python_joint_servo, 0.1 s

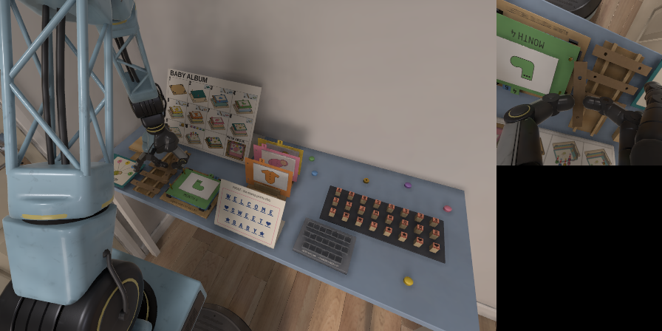R joints -10 34 18 122 -22 26 -57, 544 236 864, -1 1 -100, -21 98 1, 13, tips 0 -20 158, 30 116 164, 0 16 160, -30 115 166. Torso joints 507. Base. Camera 51 -281 1540, 63 26 -73, 34 -94 -4
arm.servo_j([-0.174, 0.600, 0.323, 2.136, -0.377, 0.461, -0.994])
arm.gripper.move(0.013)
arm.move_thumb(0.000, -0.020, 0.158)
arm.move_index(0.030, 0.116, 0.164)
arm.move_middle(0.000, 0.016, 0.160)
arm.move_ring(-0.030, 0.115, 0.166)
torso.move(0.507)
base.move(0.000, 0.000, 0.000)

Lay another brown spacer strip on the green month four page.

arm.servo_j([-0.241, 0.574, 0.241, 2.177, -0.322, 0.430, -0.800])
arm.gripper.move(0.010)
arm.move_thumb(0.000, -0.019, 0.157)
arm.move_middle(0.000, 0.015, 0.160)
arm.move_ring(-0.030, 0.120, 0.161)
